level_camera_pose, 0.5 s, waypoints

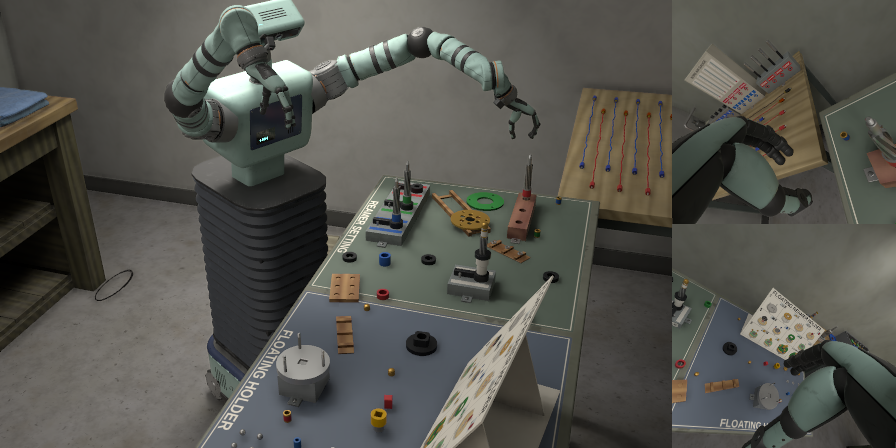R -145 588 1525, 0 100 1, 64 1 -76, 81, tips 13 -10 103, 18 89 104, 3 90 105. L 503 861 2031, 0 100 0, -99 0 -11, 38, tips 13 -14 104, 20 -64 105, 5 -65 106. Base. Camera 1952, -2 49 87, 100 3 0
R464647631500600501564501424081t500500500i500500500m500500500 L626715758500600500401500489038t500500500i500500500m500500500 B500500500

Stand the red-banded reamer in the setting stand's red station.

R463647632500600500564500424081 L625715758500600500401500489038 B573441501
